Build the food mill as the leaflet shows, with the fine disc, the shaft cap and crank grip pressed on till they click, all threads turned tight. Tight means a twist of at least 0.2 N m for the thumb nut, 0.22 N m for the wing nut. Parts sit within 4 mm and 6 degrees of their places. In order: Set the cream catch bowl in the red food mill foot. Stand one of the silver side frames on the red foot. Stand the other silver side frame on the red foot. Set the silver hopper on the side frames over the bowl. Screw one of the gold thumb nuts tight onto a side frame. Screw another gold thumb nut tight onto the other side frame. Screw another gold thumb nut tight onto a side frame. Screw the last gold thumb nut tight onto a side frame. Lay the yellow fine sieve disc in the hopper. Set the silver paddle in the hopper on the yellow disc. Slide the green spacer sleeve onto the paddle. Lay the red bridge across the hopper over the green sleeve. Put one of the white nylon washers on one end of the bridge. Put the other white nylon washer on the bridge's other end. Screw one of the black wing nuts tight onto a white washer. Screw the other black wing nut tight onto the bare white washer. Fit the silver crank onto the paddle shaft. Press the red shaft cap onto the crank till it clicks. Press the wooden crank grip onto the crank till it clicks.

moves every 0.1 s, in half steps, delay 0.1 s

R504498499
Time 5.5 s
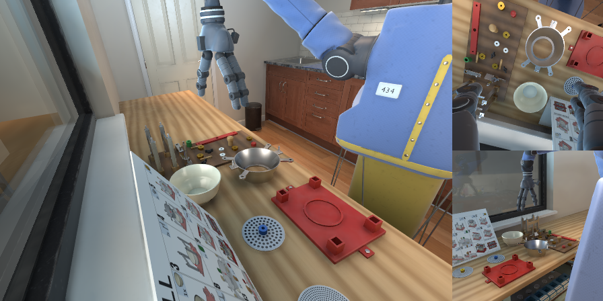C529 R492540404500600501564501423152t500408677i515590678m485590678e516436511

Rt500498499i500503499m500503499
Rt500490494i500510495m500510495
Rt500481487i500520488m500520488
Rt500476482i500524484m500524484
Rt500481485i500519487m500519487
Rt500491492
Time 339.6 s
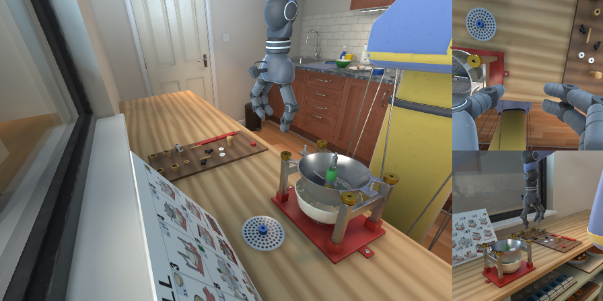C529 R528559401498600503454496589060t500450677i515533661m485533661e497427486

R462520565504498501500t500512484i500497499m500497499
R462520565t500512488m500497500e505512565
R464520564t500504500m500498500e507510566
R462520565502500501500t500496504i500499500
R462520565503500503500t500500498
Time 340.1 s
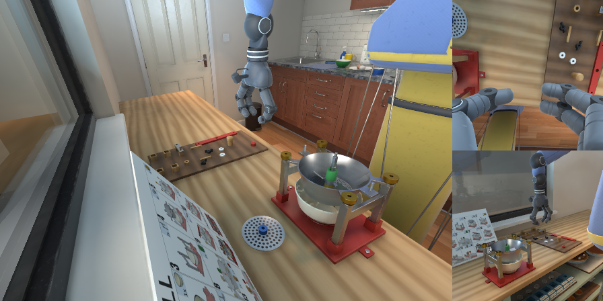C529 R518565418498600505453495588041t500466662i515530660m485530660e498430504

R463522562503498503500t500503495
R463522562t500504496
R463524562502500501500t500502499e513516563
R463524562502500501500t500502500e514514558
R463524562503498503500e515516556
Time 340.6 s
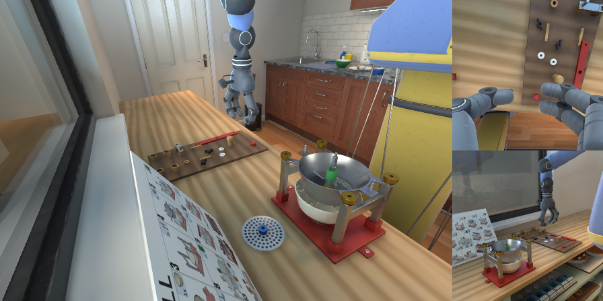C529 R507572435497600507453492588039t500468659i515530660m485530660e501434521

R463526562e517520554
R463526562502500501500e518536559
R463526562502500501500e520548567
R463528562502498501500
R463528562503498503500
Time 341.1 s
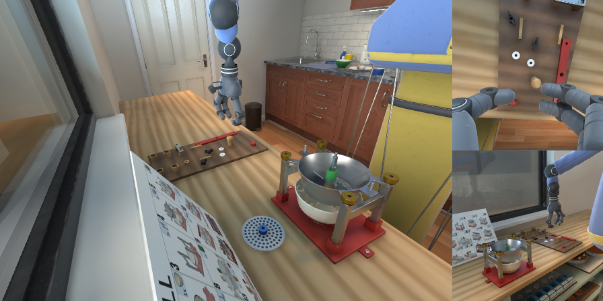C529 R497579452496600509452490587038t500469659i515530660m485530660e506441536

R465530560
R467534559
R466534557e522542548
R468534555e521544544
R471534550e516530533
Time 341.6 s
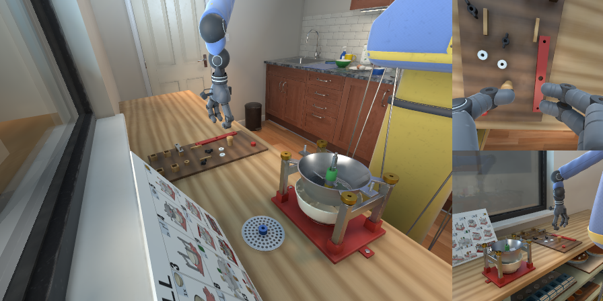C529 R487588468495599510451489587038t500469659i515530660m485530660e511448548

R476532539500500502500
R484526526
R494524516
R498518509
R501508504
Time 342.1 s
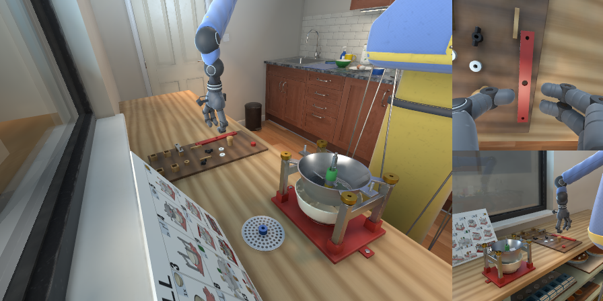C529 R482597476495599510451488587038t500469659i515530660m485530660e513453553

hold
hold
hold
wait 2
R501496498
hold
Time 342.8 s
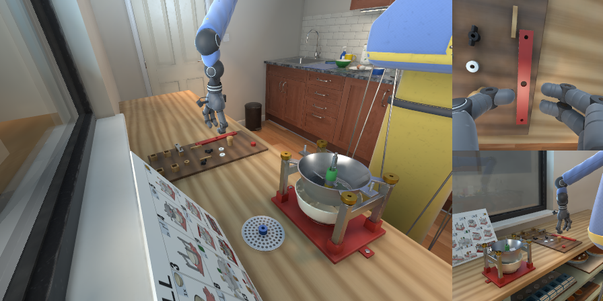C529 R482598477494599510451488587038t500469659i515530660m485530660e513454553

R501496498
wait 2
R504496499
R504508499
R502530501
R502548501e496536493
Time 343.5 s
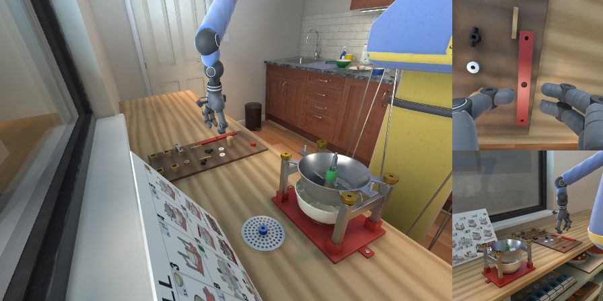C529 R482598476494599510451488587038t500469659i515530660m485530660e513454553

R502550500e499544494
R502536500t500505500i500495500m500495500
R502514500
R504504499i500495500m500495500
Rt500503500i500495500m500495500
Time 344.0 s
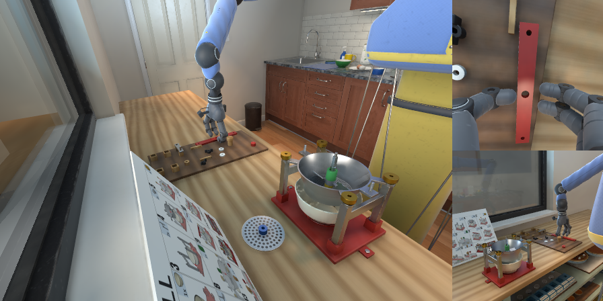C529 R482609477495599511451488587031t500472659i515526660m485526660e512461551

Ri500495500m500495500
Rt500503499i500495500m500495500
Rt500504499i500495500m500495500
Rt500499500i500495500m500495500
Ri500495500m500499500
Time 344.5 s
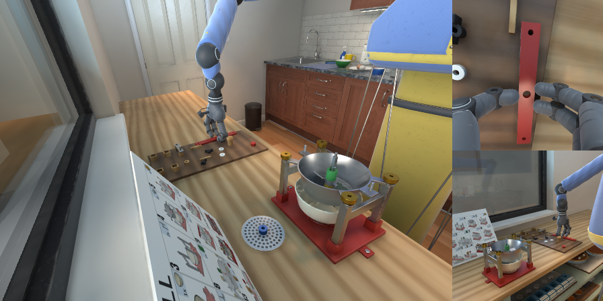C529 R482609477494599510451488587020t500476658i515519660m485519660e512461551

Rt500503499i500499499m500498499
Rt500504498
Rt500506498i500499499m500498499
Ri500497499m500497499
Rm500496499
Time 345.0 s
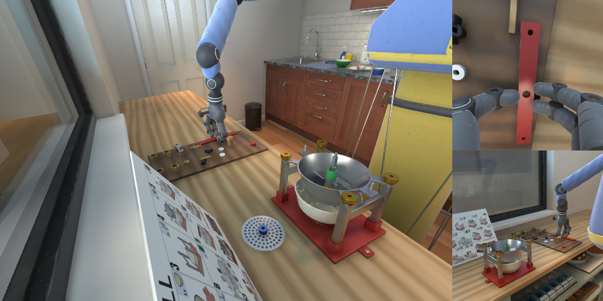C529 R482609477494599510451488587019t500477658i515518660m485518660e512461551

Rt500505498i500496498m500495498
Ri500495498
hold
Rt500506498m500494498
hold
Rt500507497i500494497m500493497
hold
Rt500508496i500493496
hold
Rt500509496i500492496m500492496
hold
Rt500510495m500491495
hold
R504496499t500511495i500491495m500490495
R503482497
R505462495
R516440480500502500500
R534426455500506500500
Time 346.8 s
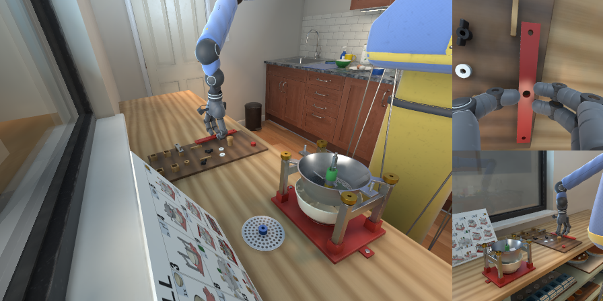C529 R482604476494599510451488587018t500477659i515518660m485518660e513460552

R549420431500514500500
R560422414500524500500e474478453
R566430406498532499500e471476445
R568436404498540499500e468480436
R570442405498546499500
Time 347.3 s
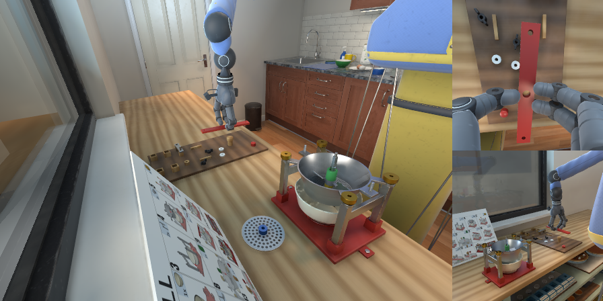C529 R495586456496599509469490595018t500477659i515518660m485518660e509454544

R571442401498548499500
R573446400498548499500
R571448399500548498500e470484410
R572452398500548498500e472480408
R572454398500546498500e475456397
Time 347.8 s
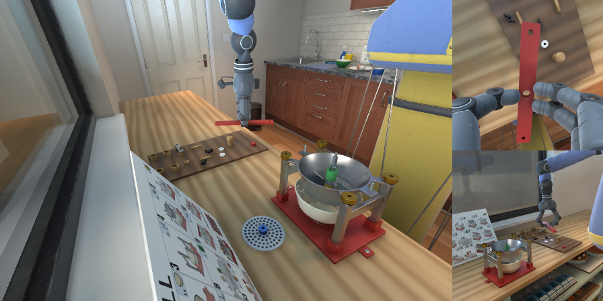C529 R513572431500600509512491599018t500477659i515518660m485518660e501450524

R571454401500546498500e481424387
R571458401500548498500e489418383
R573460400500548498500e497430384
R572460398500548498500e500456389
R572462397500548498500e503480392
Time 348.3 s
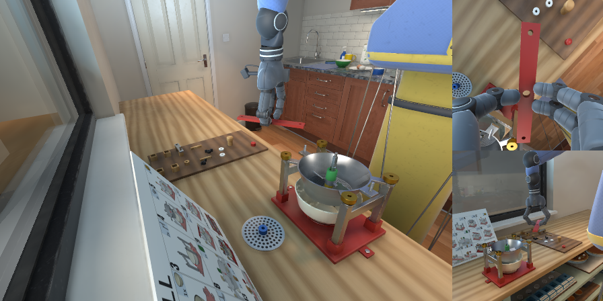C529 R531562404504600507552492585018t500477659i515518660m485518660e497433492

R572466398501548498500e503498401
R574468396501546498500e506502402
R575472394501546498500e517476389
R577476393501542498500e524466385
R579480393501536498500e525484389
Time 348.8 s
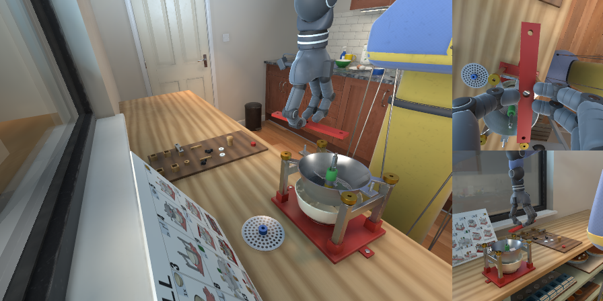C529 R549554377508599507582489556018t500477659i515518660m485518660e499428462

R574490398500526498500e525506399
R568504406500516498500
R554516425498508500500
R536526452
R517524477
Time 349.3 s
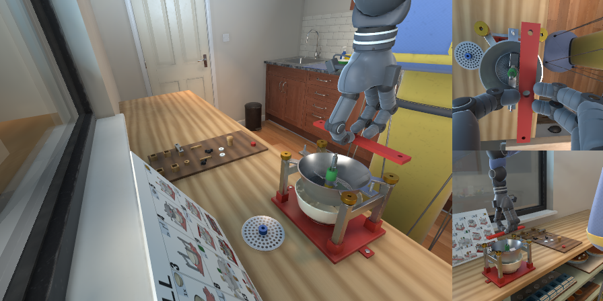C529 R566555353510599506590488541018t500477659i515518660m485518660e506428434

R507514494
R504502499
hold
hold
R490498502
